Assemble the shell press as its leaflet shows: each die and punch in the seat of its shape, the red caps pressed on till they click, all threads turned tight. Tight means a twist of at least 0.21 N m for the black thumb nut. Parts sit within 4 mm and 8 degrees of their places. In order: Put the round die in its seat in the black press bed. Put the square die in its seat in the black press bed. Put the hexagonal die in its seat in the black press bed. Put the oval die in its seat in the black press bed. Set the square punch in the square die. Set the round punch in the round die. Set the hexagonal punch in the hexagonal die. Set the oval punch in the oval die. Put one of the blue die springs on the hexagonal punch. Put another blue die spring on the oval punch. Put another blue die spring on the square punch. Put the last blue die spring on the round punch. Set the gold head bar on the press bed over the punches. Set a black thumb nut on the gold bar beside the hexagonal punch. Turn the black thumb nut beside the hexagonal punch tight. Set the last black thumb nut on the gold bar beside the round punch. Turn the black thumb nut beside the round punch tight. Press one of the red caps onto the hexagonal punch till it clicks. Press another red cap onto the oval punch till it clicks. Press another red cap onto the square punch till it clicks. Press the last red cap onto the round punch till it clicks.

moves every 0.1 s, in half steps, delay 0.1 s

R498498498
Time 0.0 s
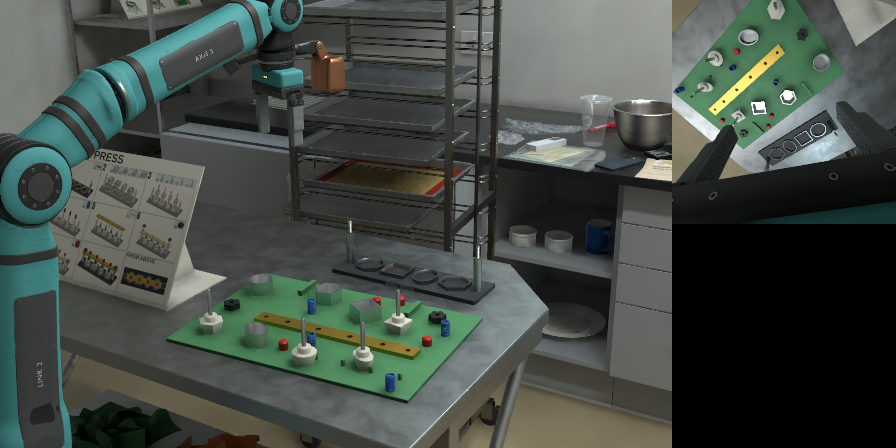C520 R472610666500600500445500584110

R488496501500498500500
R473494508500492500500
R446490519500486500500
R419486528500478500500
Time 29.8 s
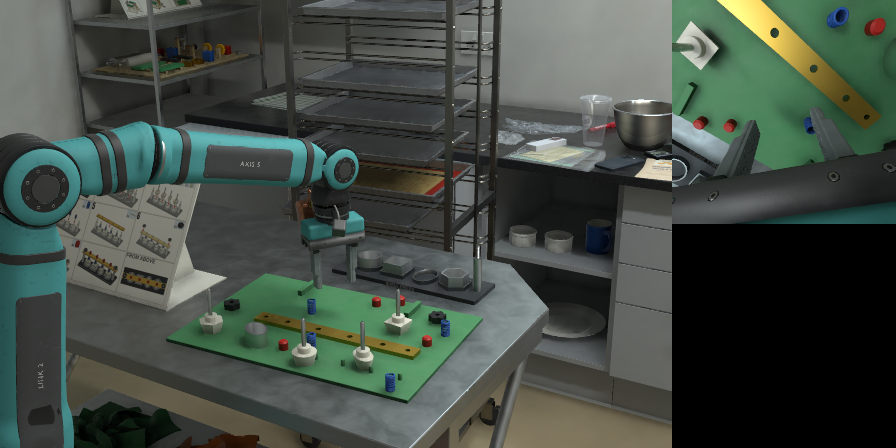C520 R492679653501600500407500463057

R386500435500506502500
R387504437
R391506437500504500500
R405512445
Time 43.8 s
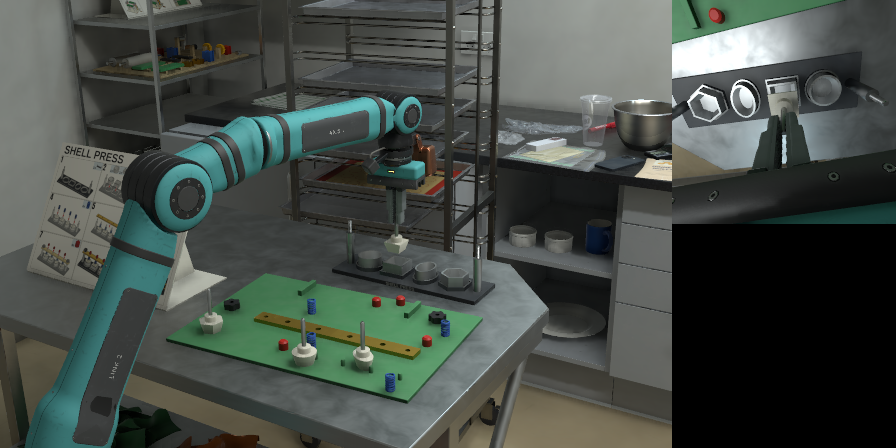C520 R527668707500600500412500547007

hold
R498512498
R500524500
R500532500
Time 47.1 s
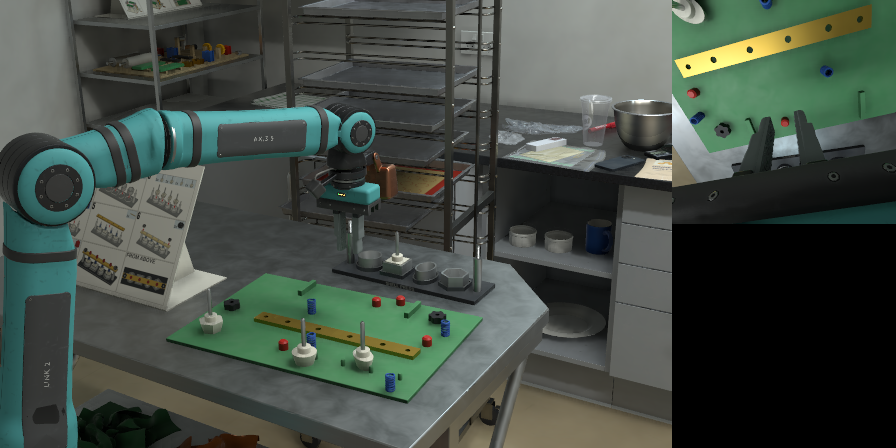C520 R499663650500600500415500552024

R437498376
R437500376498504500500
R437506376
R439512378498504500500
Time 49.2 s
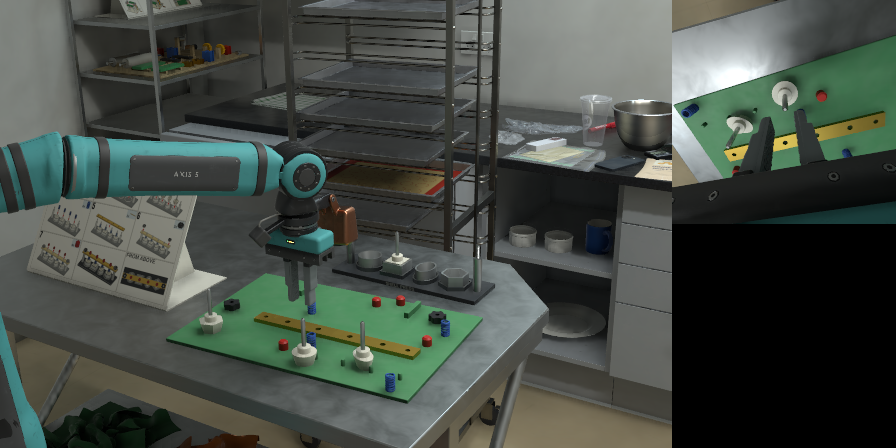C520 R481670613500600500416500555024

R496562500
R498556500
R498542500
R498524500
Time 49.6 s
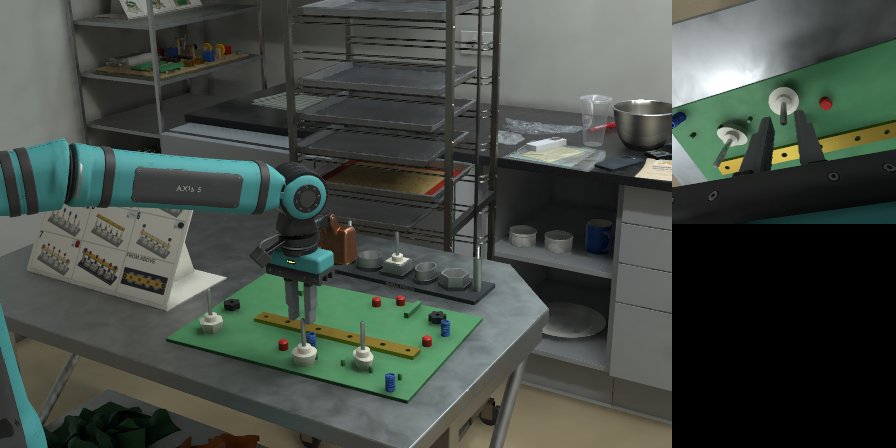C520 R481680614500600500416500555024

hold
hold
R500498500500500500476
hold
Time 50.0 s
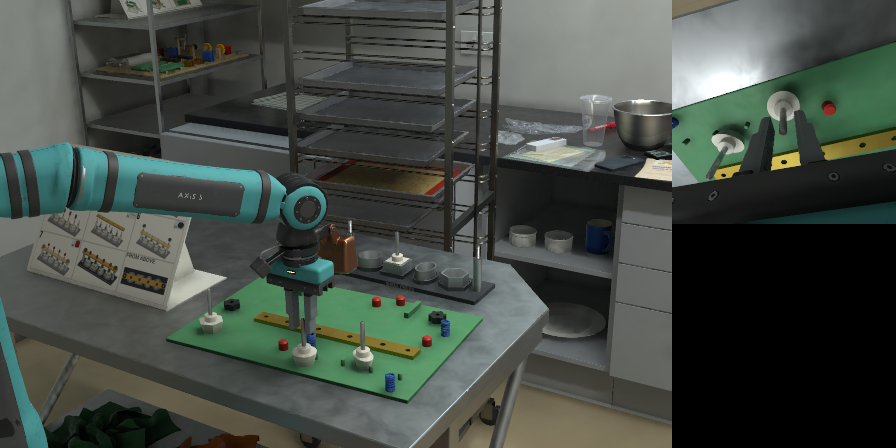C520 R480682614500600500416500555024

hold
hold
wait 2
R498476500
R500454504
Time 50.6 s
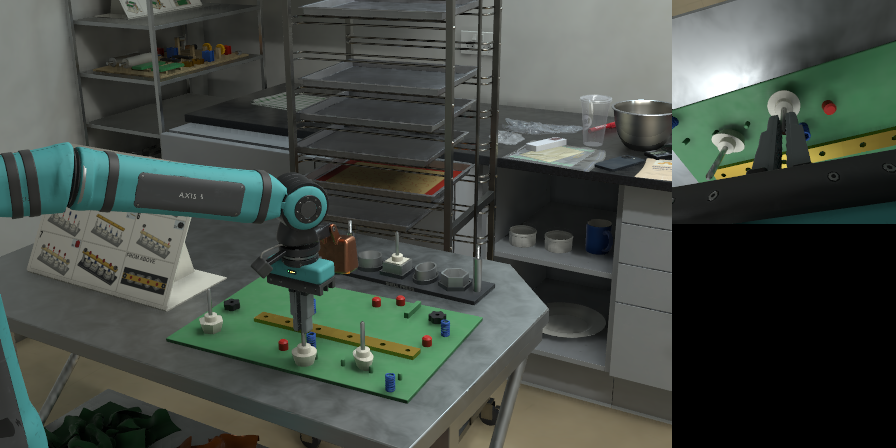C520 R481682614500600500416500555007

R506428527
R515418554
R526426589
R534446612
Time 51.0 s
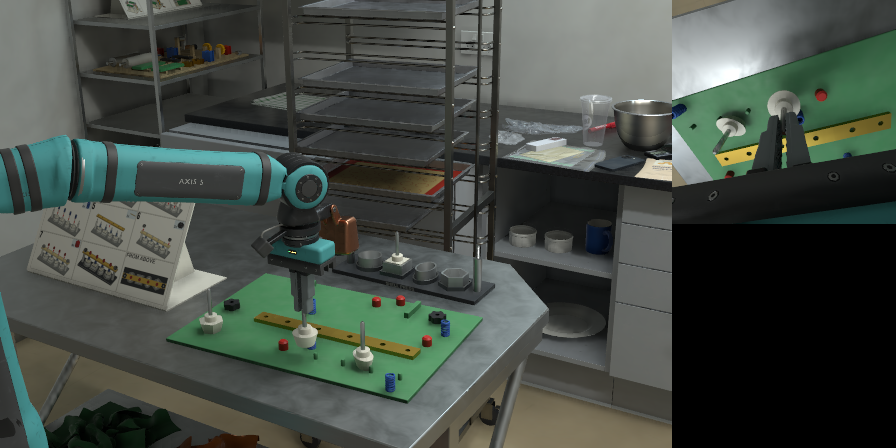C520 R482672617500600500416500555007

R538468626
R540482630
R540490632
R540494632
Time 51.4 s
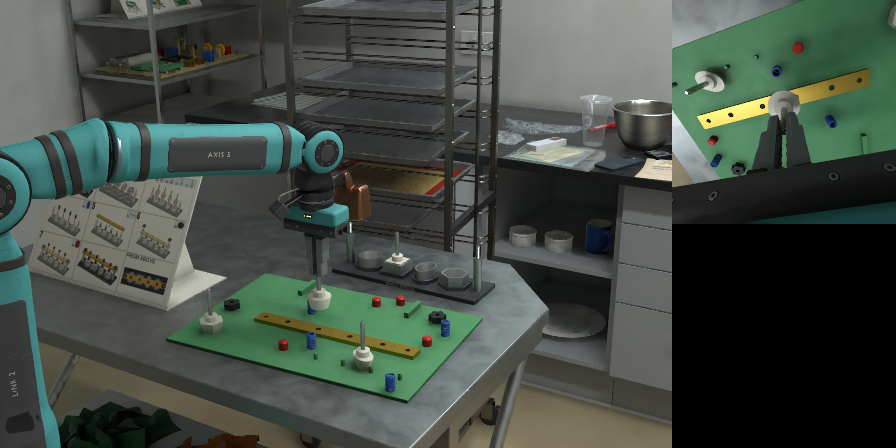C520 R489665641500600499416500555007

R540498634
R540498634
R540498632
R540498632
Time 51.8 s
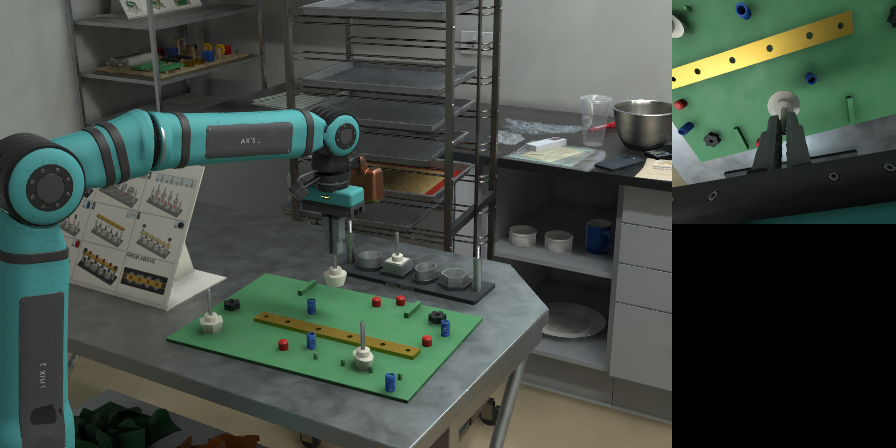C520 R497665664500600499416500555007

R540498632
R540500632
R540500632
R540500630
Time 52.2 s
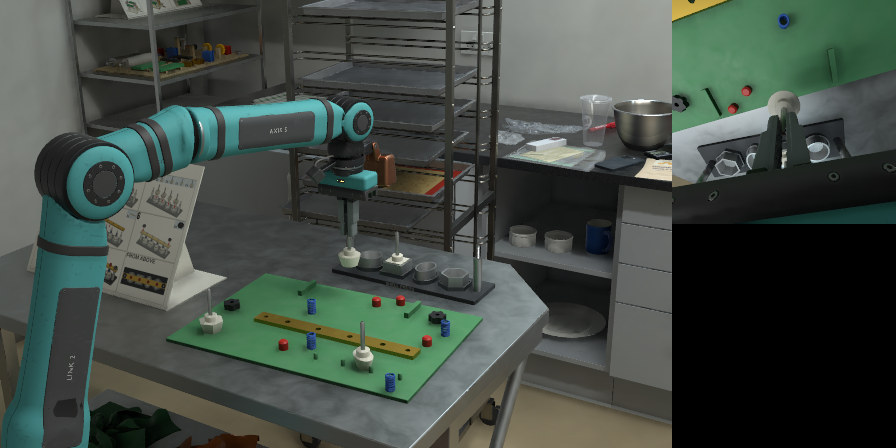C520 R504665687500600499416500555007

R540504628
R537508622
R529514599
R521516570
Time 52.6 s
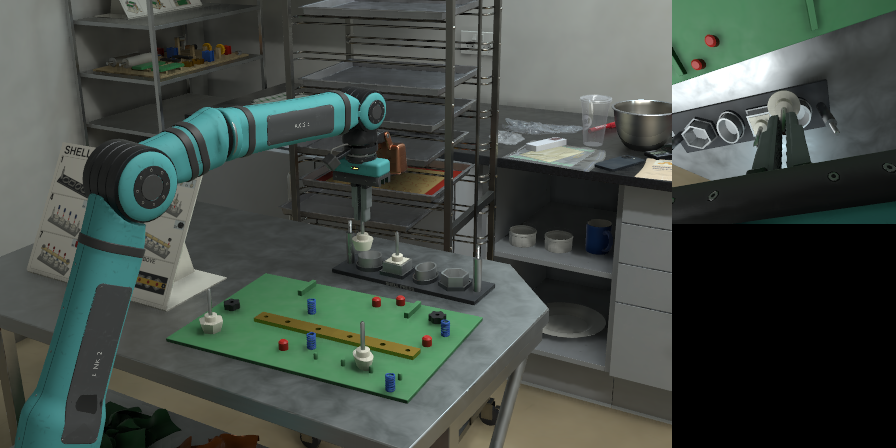C520 R510666707500600499416500555007

R511512537
hold
hold
hold
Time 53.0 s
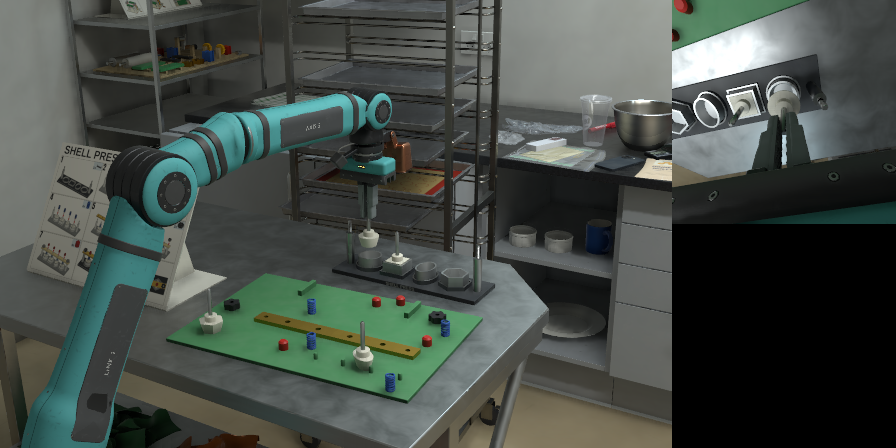C520 R513668717500600500416500555007

hold
hold
R500496496
R503496494
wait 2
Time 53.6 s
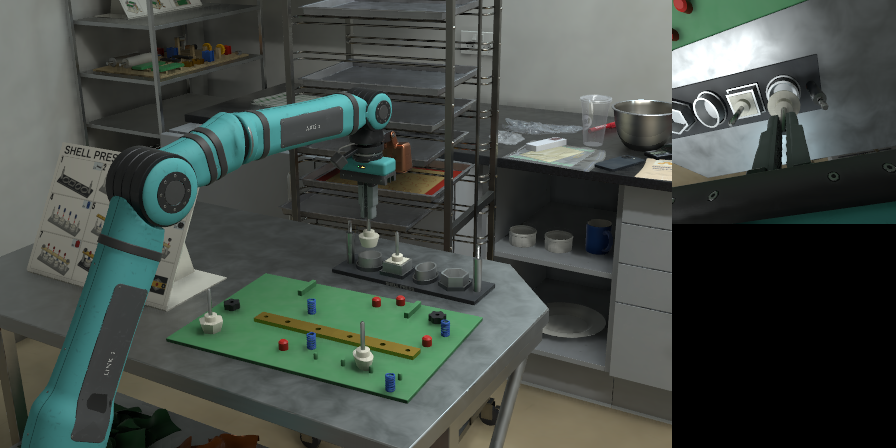C520 R513668717500600500416500555007

hold
hold
R498510498
R500524500
R500532500
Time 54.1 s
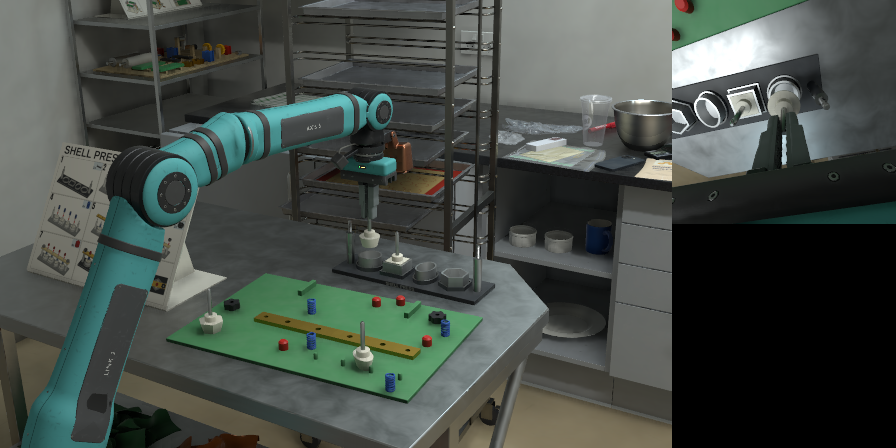C520 R513669717500600500416500555007

R500530500
R498528498
R498526498
R500526498
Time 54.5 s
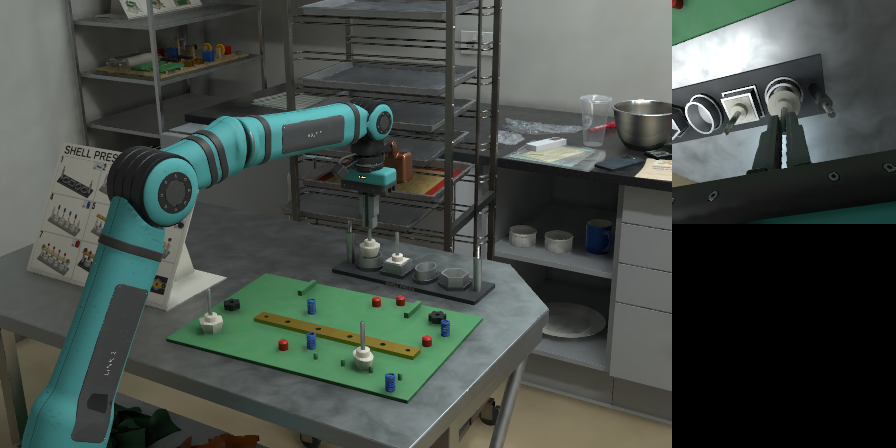C520 R513675717500600500416500555007

R500520498
R500512496
hold
hold
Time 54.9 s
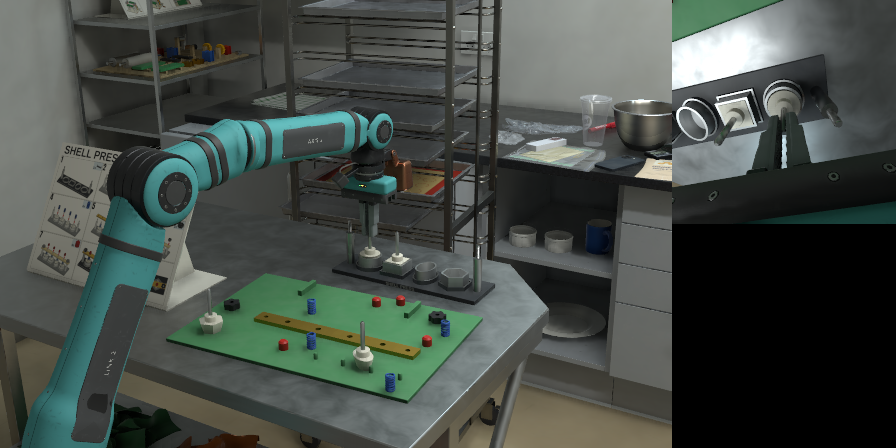C520 R513679717500600500416500555007

hold
R498498498500500500510
R498498498500500500508
hold
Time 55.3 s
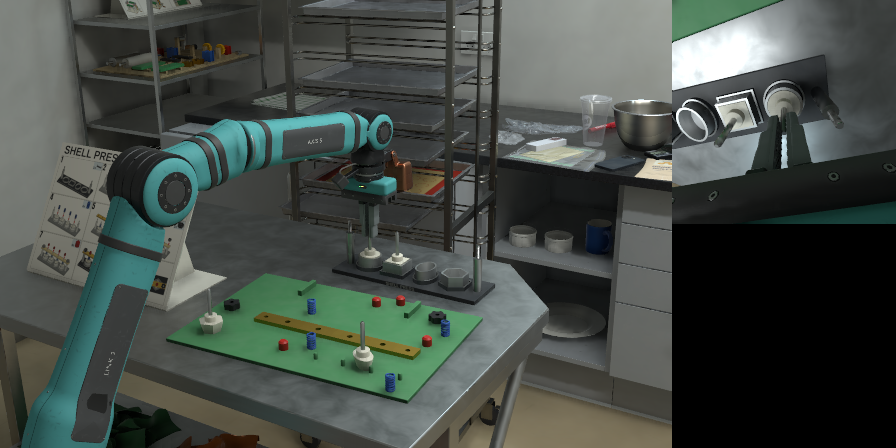C520 R513679717500600500416500555017

hold
R500494498
R500478498
R497456494
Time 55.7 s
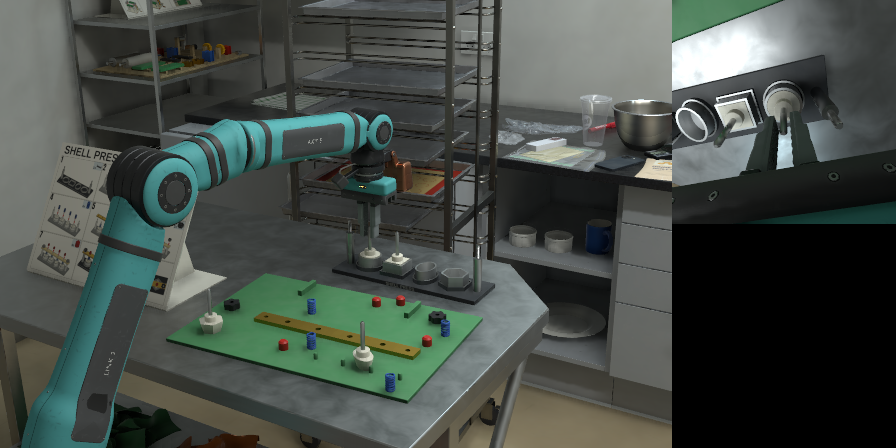C520 R513679717500600500416500555015

R480432480
R460418460
R434426437
R415444422500500500509
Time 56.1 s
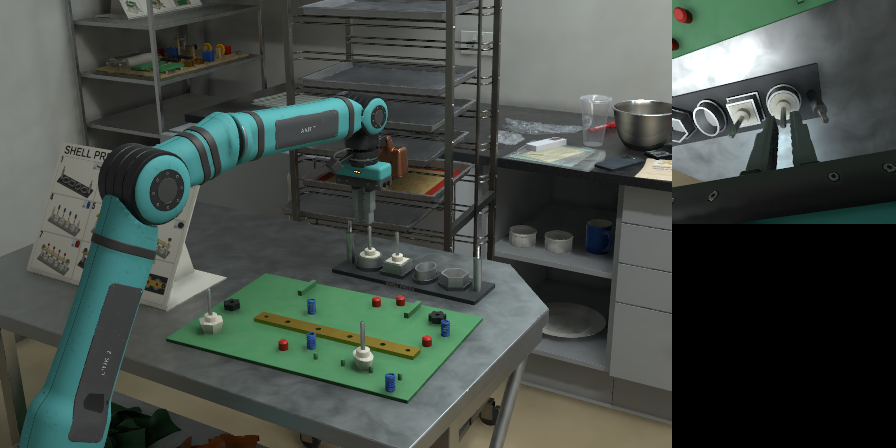C520 R509668713500600500416500555015

R404466411
R400480408
R398490406
R396494406
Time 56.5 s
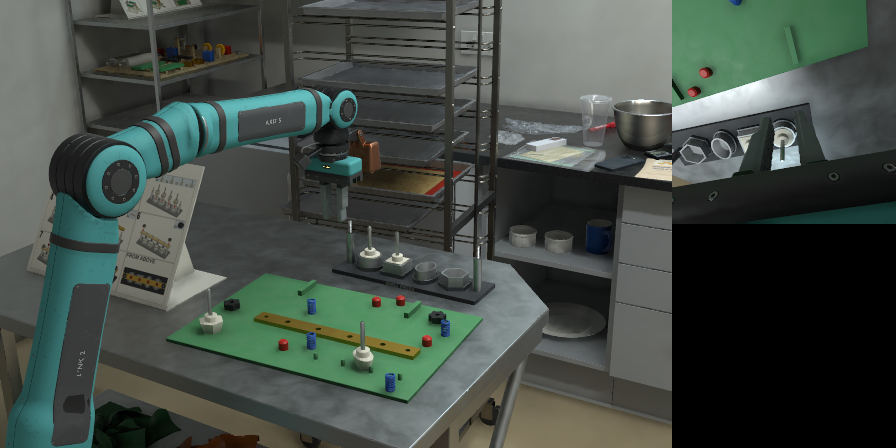C520 R493663698500600500416500555024

R396496406
R396496406
R399498404
R399498404
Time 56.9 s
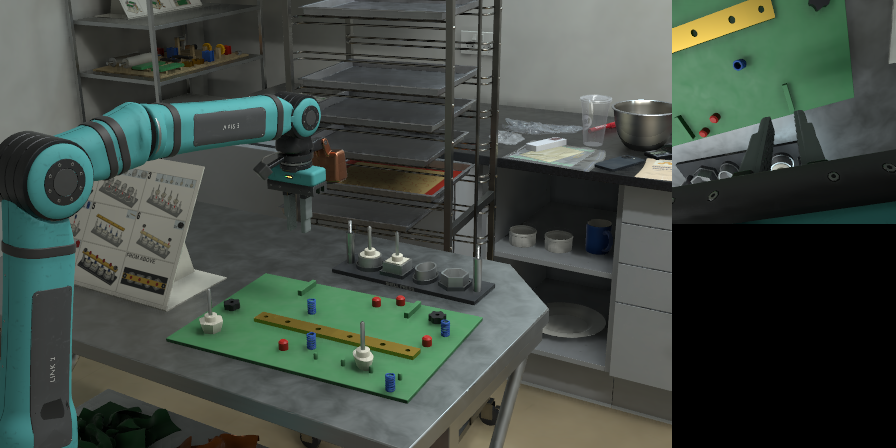C520 R473662681500600500416500555024

R399498404
R396498406
R396500406
R398502406
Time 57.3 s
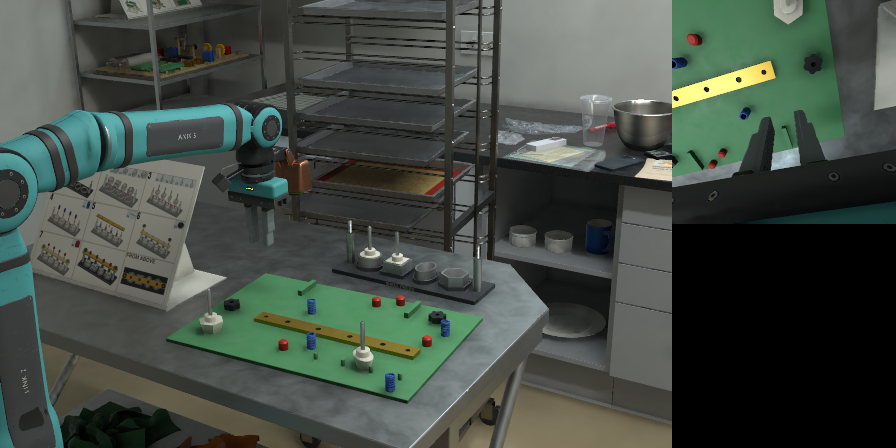C520 R455663664500600500416500555024

R400508408
R406514415
R424524433
R448528453
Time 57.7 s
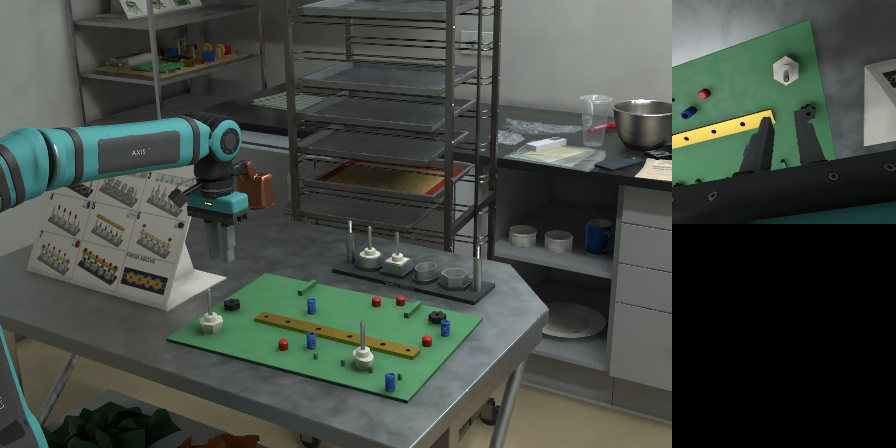C520 R439665650500600500416500555024

R474522475
R489510489
hold
hold
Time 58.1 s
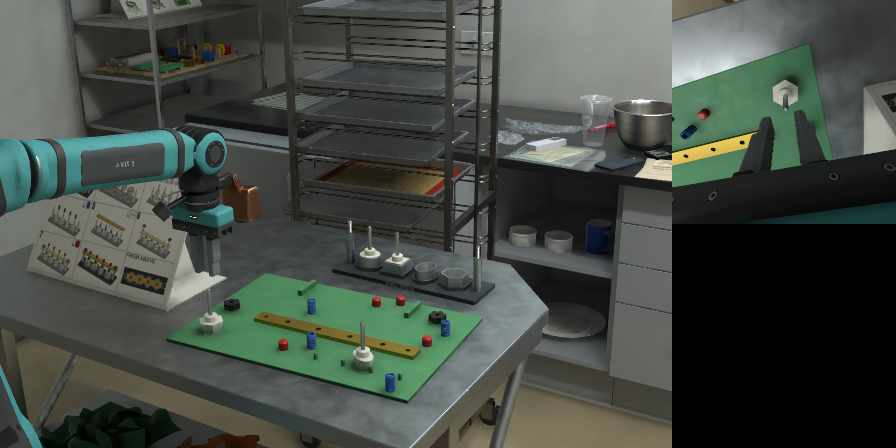C520 R436668647500600500416500555024

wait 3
R498498500
hold
hold
R498516502
R498534504
R498554504
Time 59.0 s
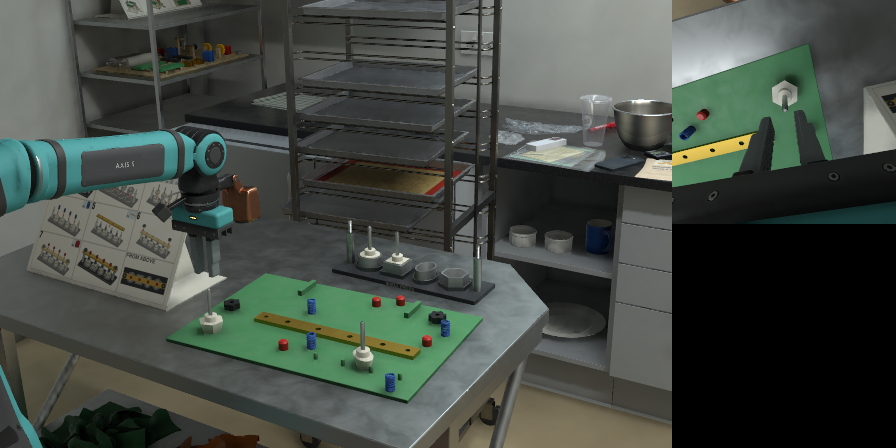C520 R436670647500600500416500555024

R498562502
R498556500502502498500
R498542498
R498524498
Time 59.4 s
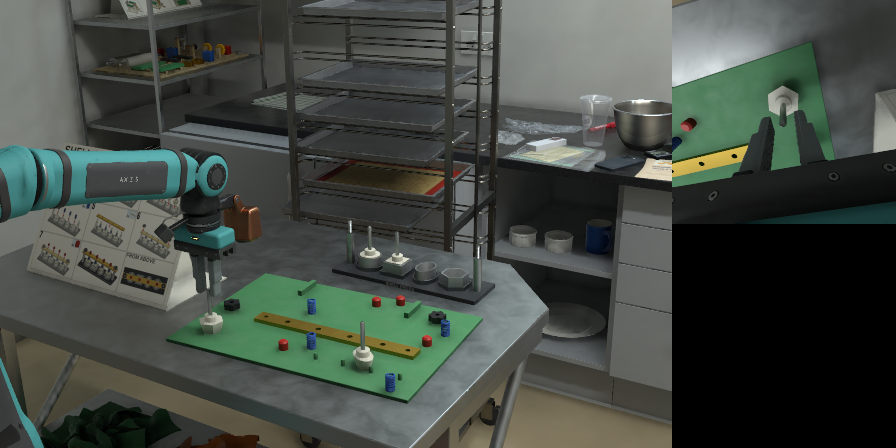C520 R435680648500600500417500555024

R498510498500500500500
hold
R498498500500500500476
hold
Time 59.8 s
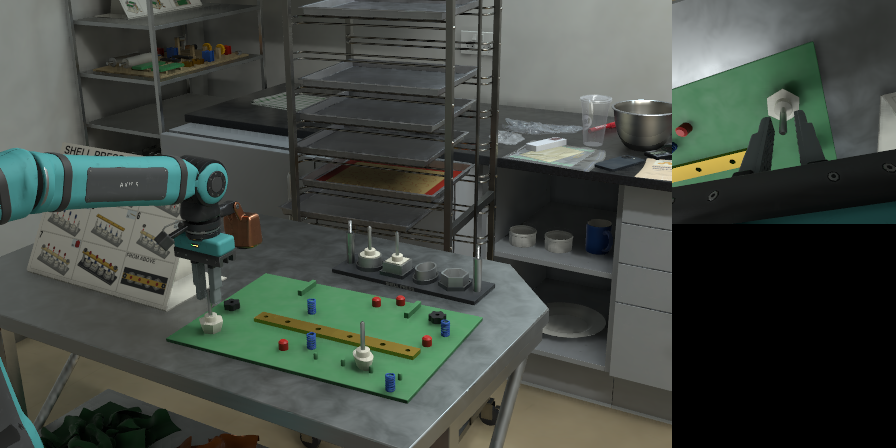C520 R435682648500600500417500555024

hold
hold
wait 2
R500478498
R504458500
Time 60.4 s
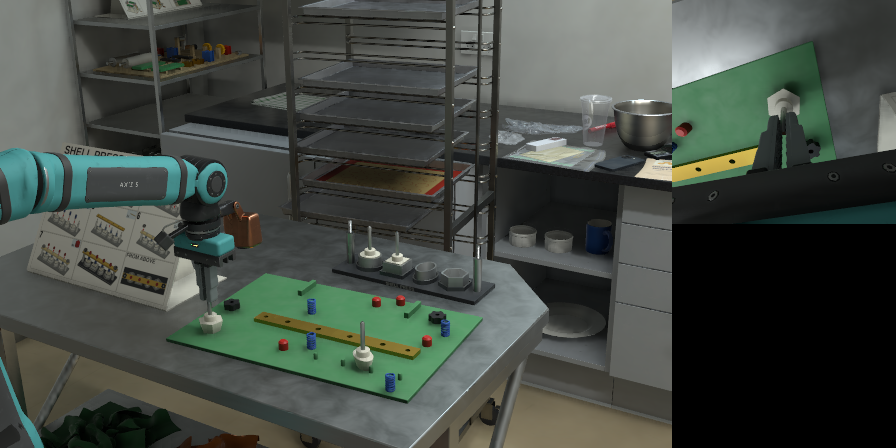C520 R435681648500600500417500555007

R524432506500498500500
R549418517
R582426528500496500500
R605444534500494500500
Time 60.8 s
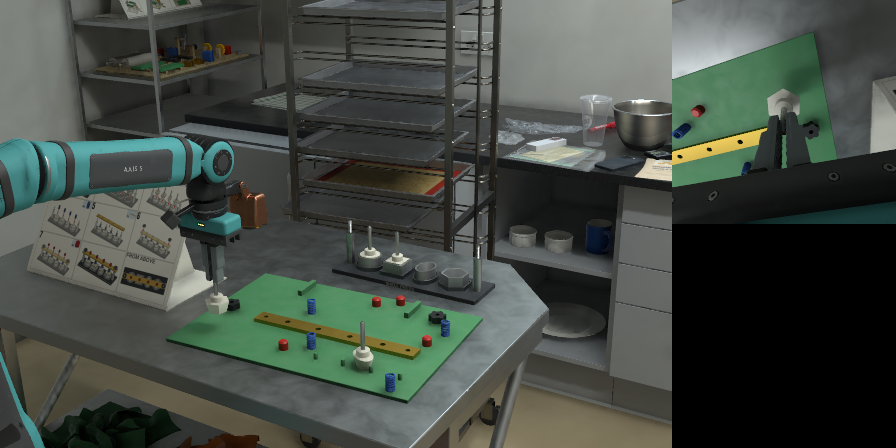C520 R441671649500600500416500555007

R619464539500494500500
R625478540500494500500
R627488542500494500500
R627494542500492498500
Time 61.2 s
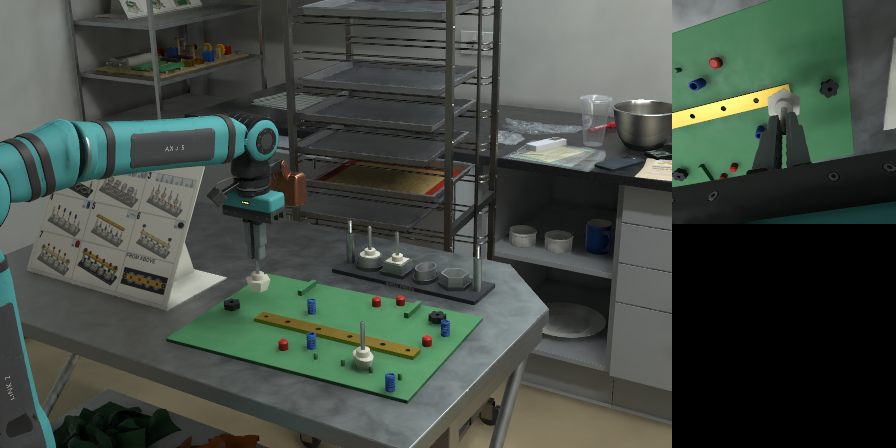C520 R461665656499600500414499552007

R627498542500492498500
R627498542500492498500
R627498542500494498500
R627498542500494500500
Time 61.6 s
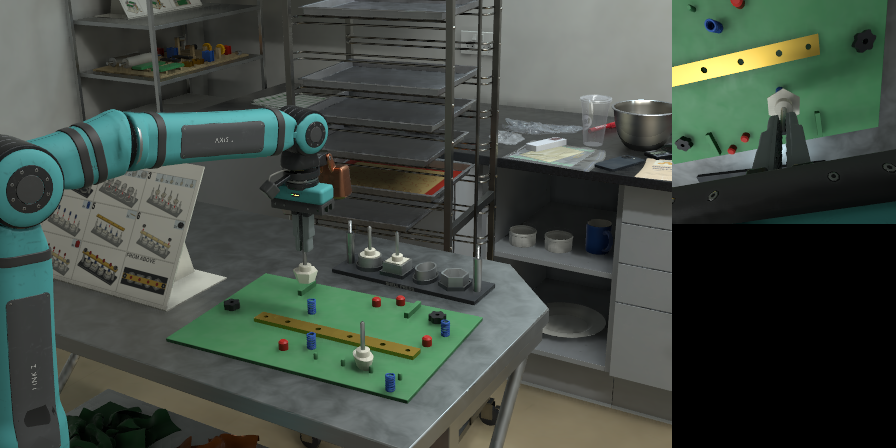C520 R486665665500600500412500547007

R627498542500494500500
R627498542500494500500
R627498542500492498500
R627498542500492498500
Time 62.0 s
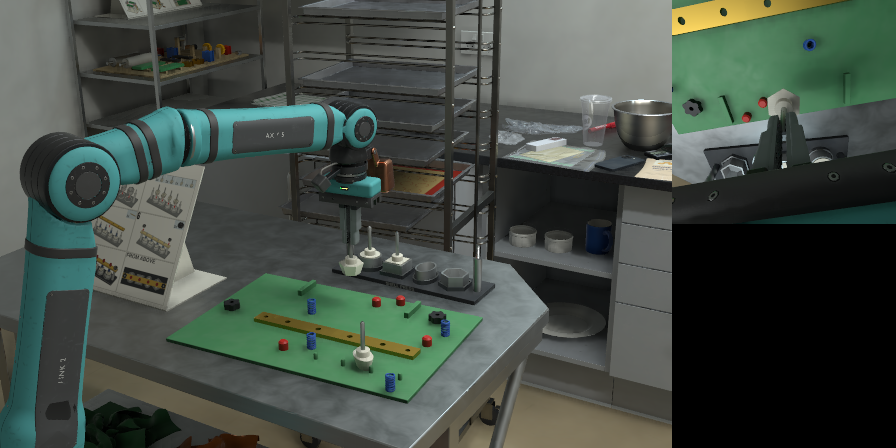C520 R508665673499600500410499544007

R627498542500492498500
R627500540500494500500
R627500542500494500500
R625502542500494498500
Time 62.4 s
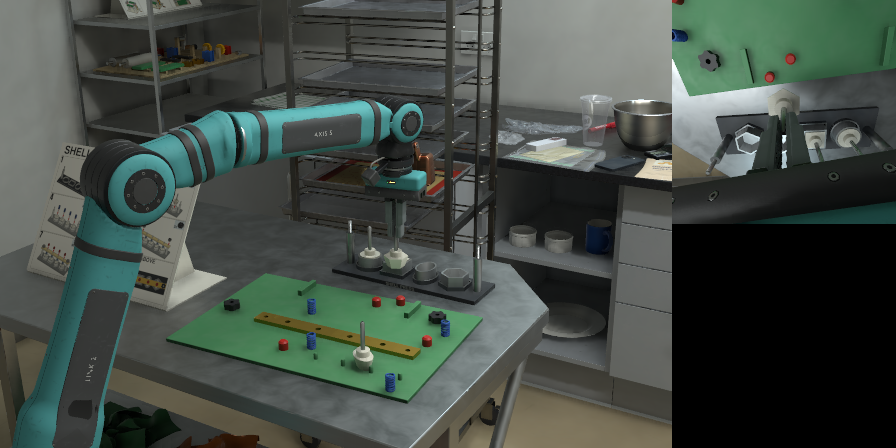C520 R528665679499600500409499540007

R623504542500494498500
R615508539
R594514531
R566516520500498500500
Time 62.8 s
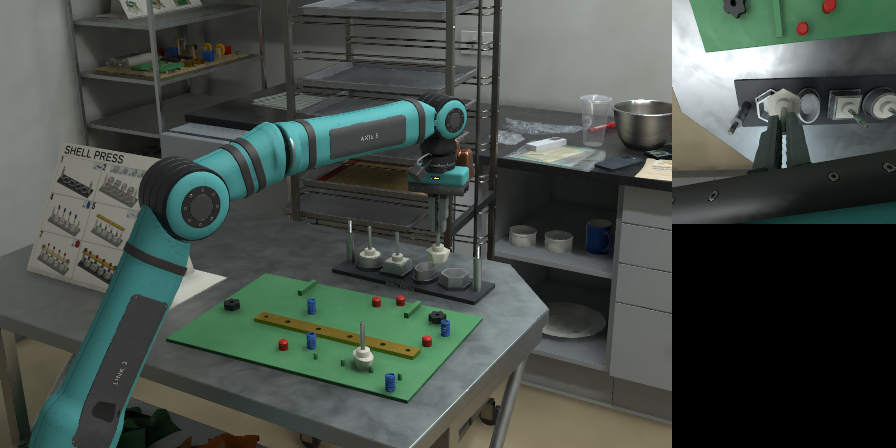C520 R551666687500600500407500538007

R535510509
R514504503
hold
hold
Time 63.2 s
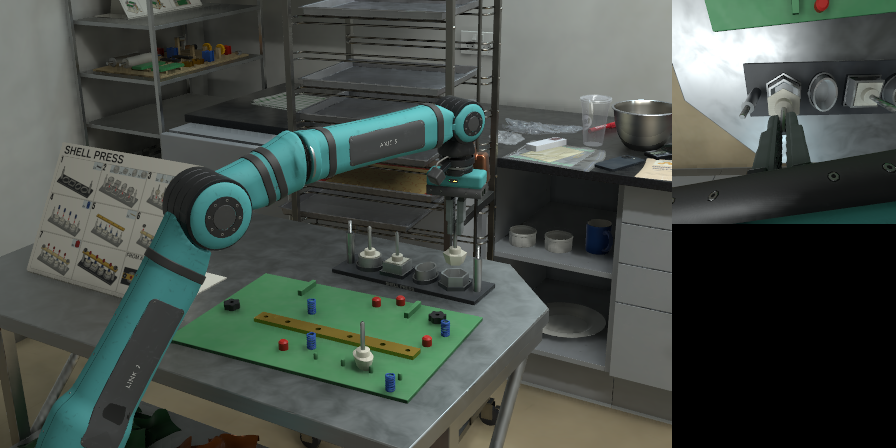C520 R556668689500600500407500537007

hold
R498510500
R500524502500502500500
R500532502
R500530502
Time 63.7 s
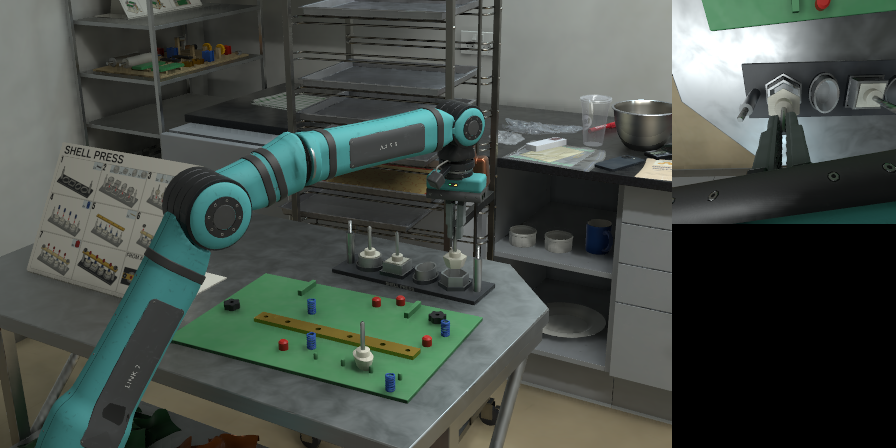C520 R556671689500600500407500537007

R498528500
R496526498
R498524498
R498522498
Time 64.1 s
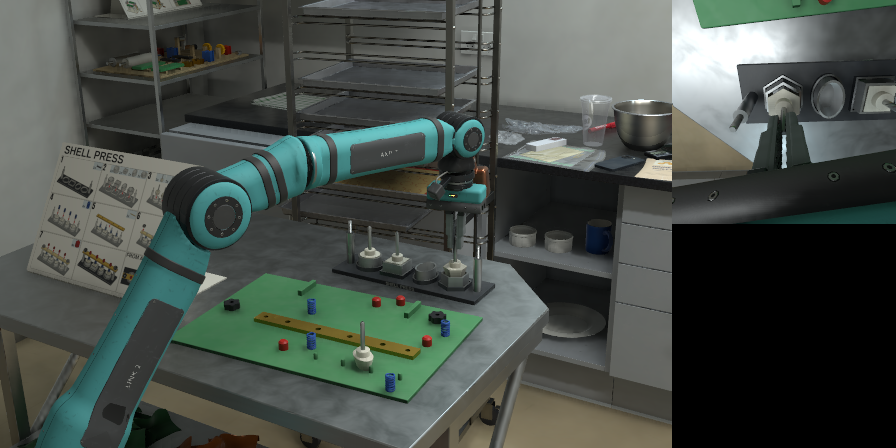C520 R556677689500600500407500538007

hold
hold
R498498500
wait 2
R498498498500500500510
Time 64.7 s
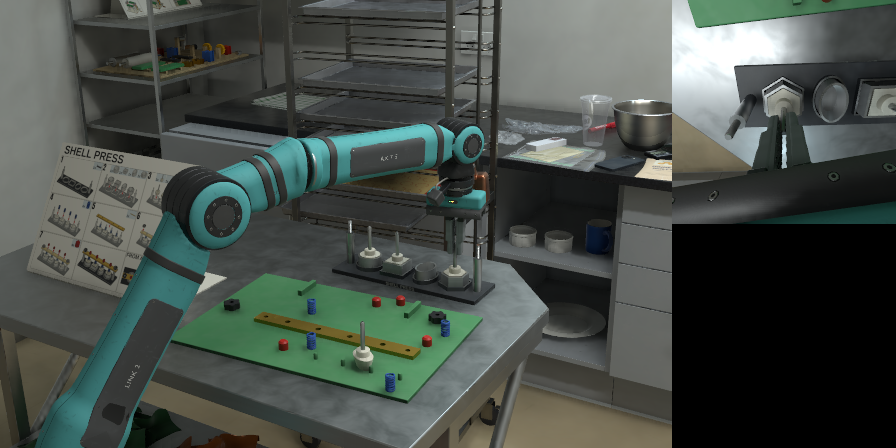C520 R556679689500600500407500538007

R498498498500500500508
hold
hold
R498486500
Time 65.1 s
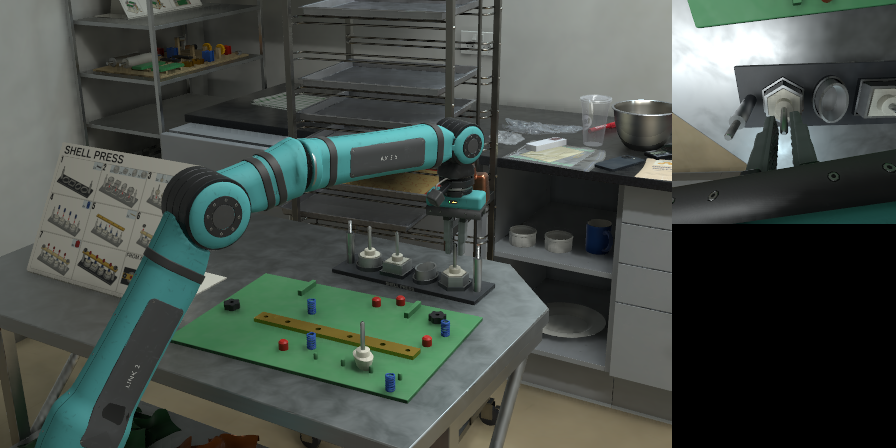C520 R556679689500600500407500538015

R498468500
R491444487
R477422464500496500500
R460420434500492500500
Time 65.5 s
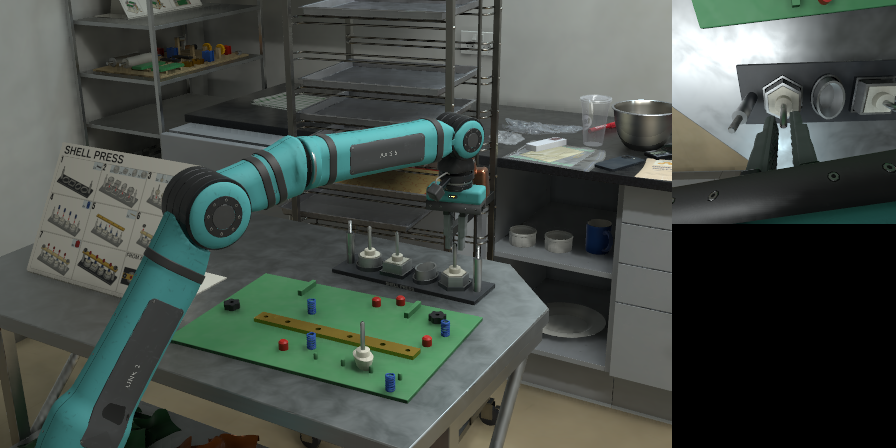C520 R555674688500600500407500538015

R444434408500490500500
R432458391500488500509
R427476383500486500500
R425486380500484500500
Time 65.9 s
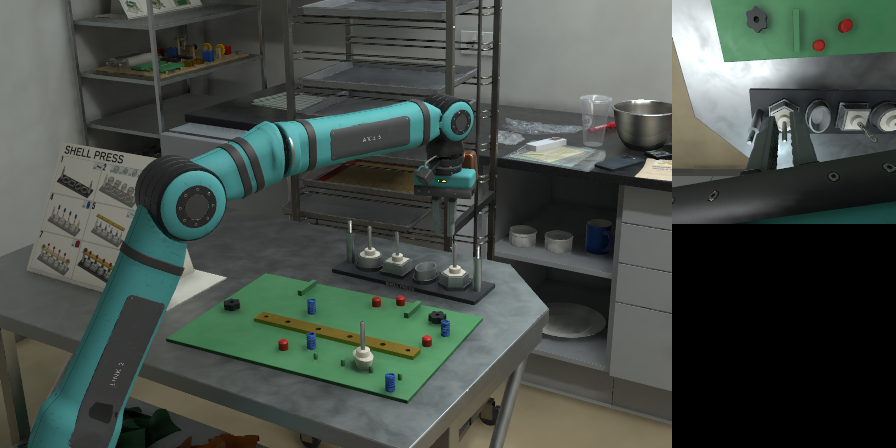C520 R546663673500600500405500532024

R425492380500484500500
R427496379500486500500
R425498378500486500500
R425498378500486500500
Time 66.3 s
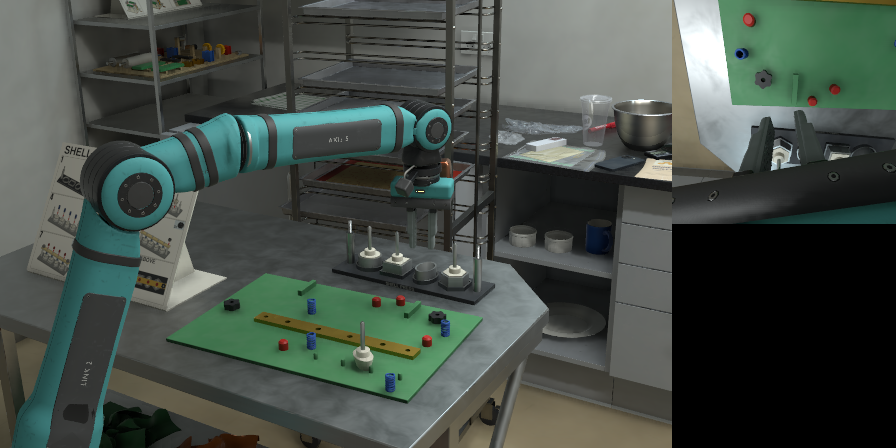C520 R533663652500600500403500523024

R425496380500484500500
R425498380498486500500
R425500380498486500500
R427506383498486500500
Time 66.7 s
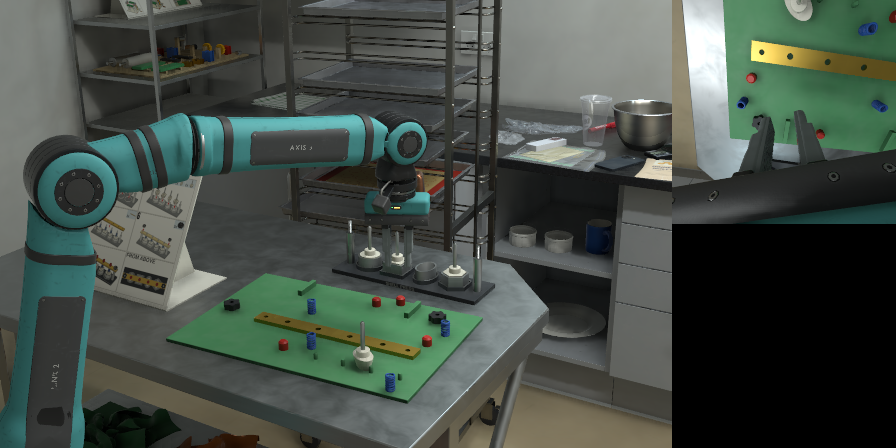C520 R520663631500600500401500514024

R427512385500486500500
R437518402500490500500
R453526425
R472524455
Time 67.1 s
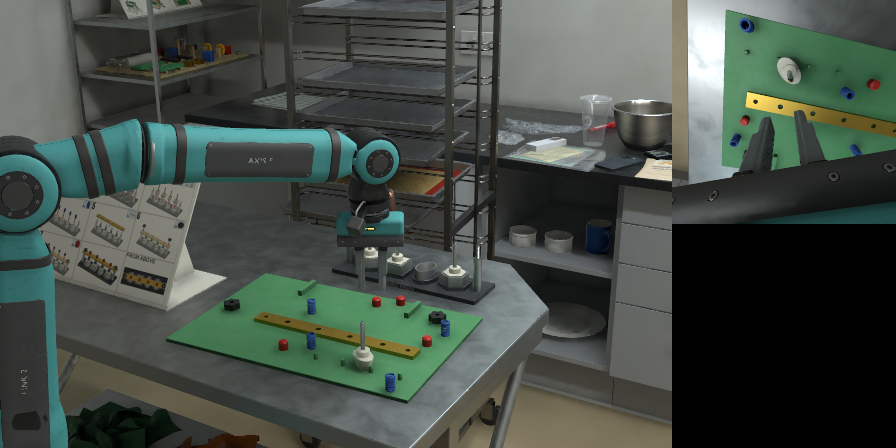C520 R509665612500600501400500507024

R486516479498498502500
hold
hold
hold
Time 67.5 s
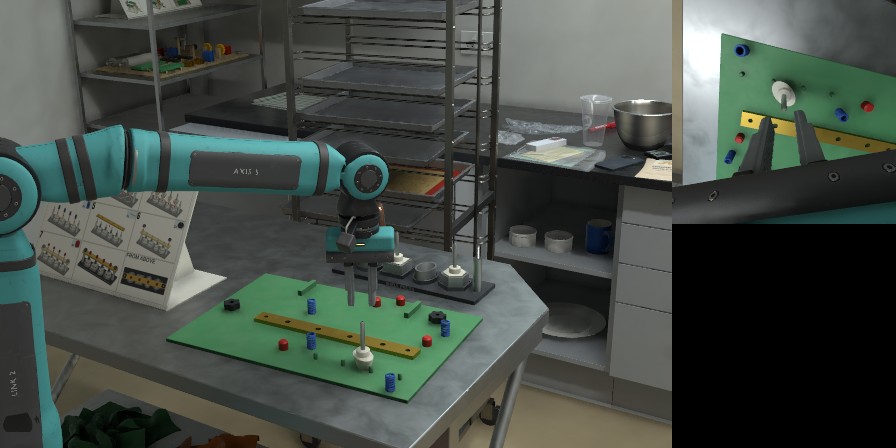C520 R506668608500600500400500505024

hold
R498516502
R498534502500502498500
R500554502
R498560500
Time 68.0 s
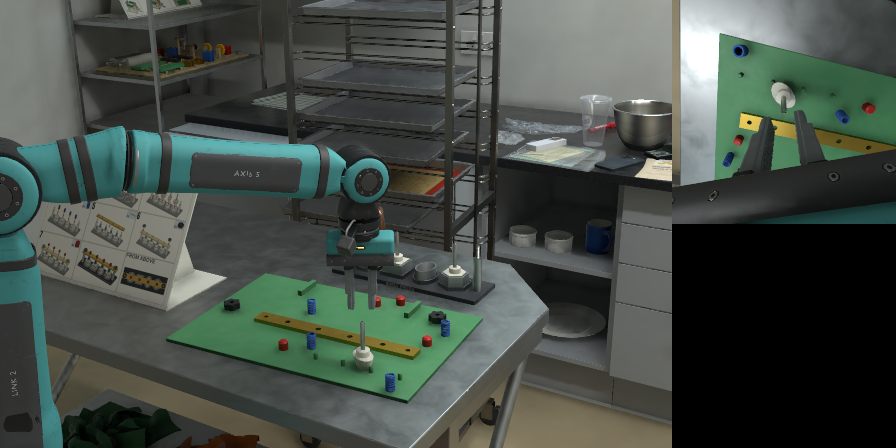C520 R506671609500600500400500506024

R498556500
R498542500
R498524500
hold
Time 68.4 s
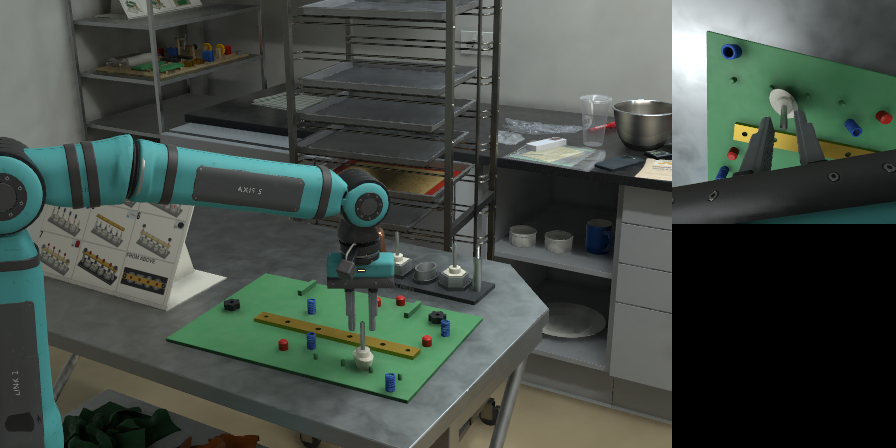C520 R506681609500600500400500506024

hold
R498498500502500500476
hold
hold
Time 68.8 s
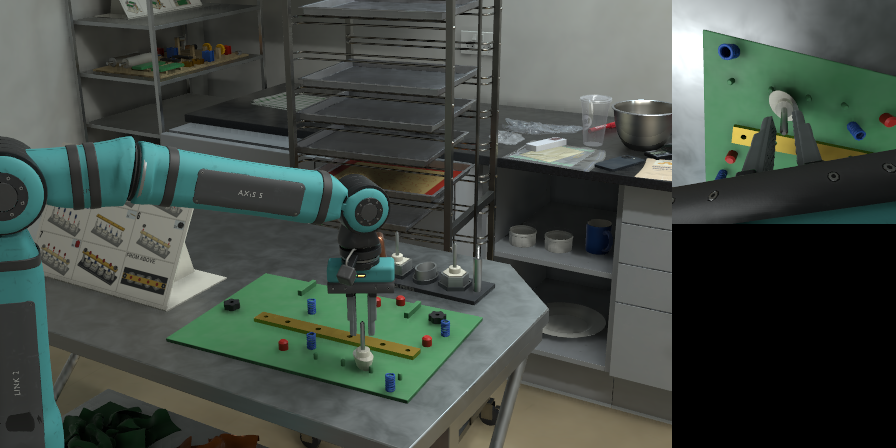C520 R506682609500600500400500506007

hold
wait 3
R498478500
R499456506
R508428527500508500500
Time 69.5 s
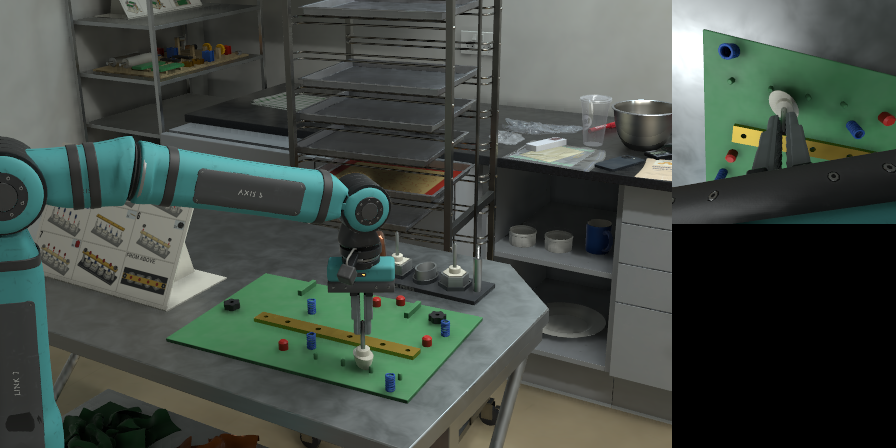C520 R506679609500600501400500506007

R519416554500518500500
R532426585498528500500
R542444608500536500500
R547466623500540500500
